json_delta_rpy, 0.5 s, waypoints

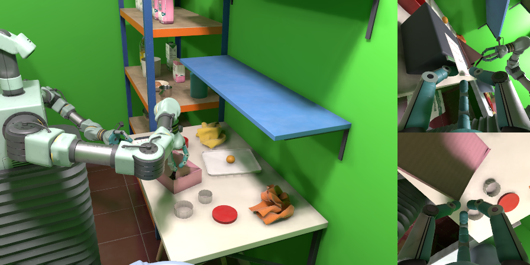R 533 -169 140, 12 -3 -99, 32 -95 6, 15, tips 0 -15 146, 14 8 146, -13 8 146. L 439 199 71, 59 -80 -3, 2 -3 100, 24, tips 0 20 146, 17 -10 147, -17 -10 147. Base. Camera 133 -1230 846, 38 81 -44, 91 -42 1

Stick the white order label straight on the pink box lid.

{"right": {"position": {"x": 0.0, "y": 0.7, "z": 0.3}, "index": {"index_x": -0.1, "index_y": -0.2, "index_z": 0.0}, "middle": {"middle_x": -0.3, "middle_y": 0.4, "middle_z": 0.6}}, "left": {"position": {"x": 7.6, "y": -3.6, "z": 1.2}, "rotation": {"roll": 0.1, "pitch": 0.1, "yaw": 0.0}, "grip": 0.02, "thumb": {"thumb_x": 0.0, "thumb_y": -10.1, "thumb_z": 0.0}, "index": {"index_x": -9.7, "index_y": 5.5, "index_z": 0.1}, "middle": {"middle_x": 9.7, "middle_y": 5.7, "middle_z": 0.1}}, "base": {"forward": -0.5, "left": 0.0, "turn_left": 0.0}}
